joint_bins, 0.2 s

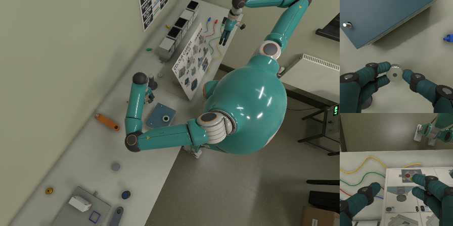R joints 106 112 -81 134 111 -88 -61, 301 -355 240, -1 0 -100, -25 97 1, 49, tips 0 -34 145, 12 33 147, -12 32 147. L joints 63 62 -46 110 -102 97 125, 445 238 88, 0 0 -100, 36 93 0, 17, tips 0 17 143, 12 -17 146, -12 -17 146. Torso joints 465. Base. Camera 57 498 969, 23 -31 -92, -77 -64 2

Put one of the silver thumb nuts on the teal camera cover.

128 127 128 127 128 128 128 101 128 128 128 128 128 128 128 128 128 118 149 142 149 141 130 163 4 128 128 128 128 128 128 128 128 128 128 128 128 128
